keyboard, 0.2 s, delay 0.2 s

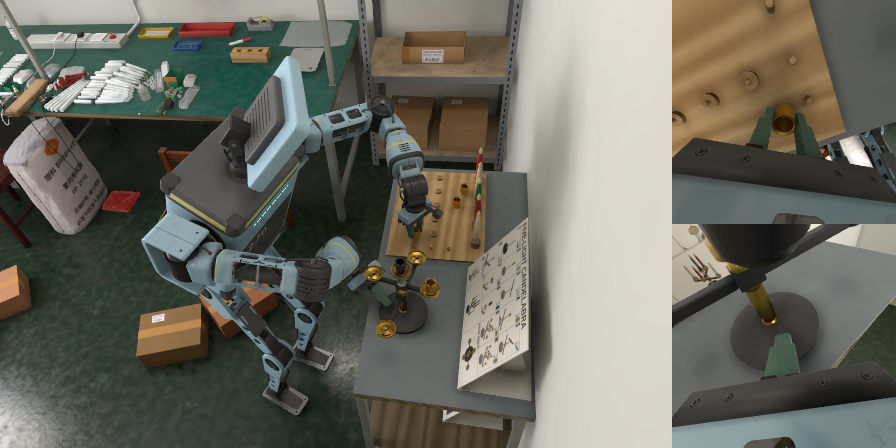R -17 1413 953, 58 54 -61, -73 1 -69, 0. L 96 1397 1216, 0 100 0, -77 0 -64, 29. Base. Camera 1445, -9 73 67, 99 12 0

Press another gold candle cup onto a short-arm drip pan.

L> a8 r34 s14 q1 x14
